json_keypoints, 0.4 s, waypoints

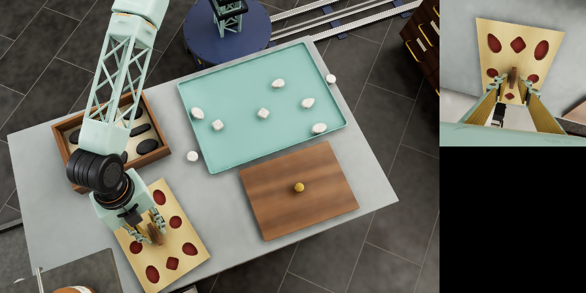R 1025 -625 50, 32 7 -95, -21 98 0, 34. Camera 1200 -471 1083, -31 10 -94, 35 94 -2
{"arm": {"points": [987.5, -634.2, 163.3, 1031.2, -651.7, 49.7, 1019.6, -599.0, 49.9]}}

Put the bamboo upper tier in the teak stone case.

{"arm": {"points": [987.2, -634.0, 153.9, 1031.1, -651.9, 40.4, 1019.6, -599.1, 40.5]}}
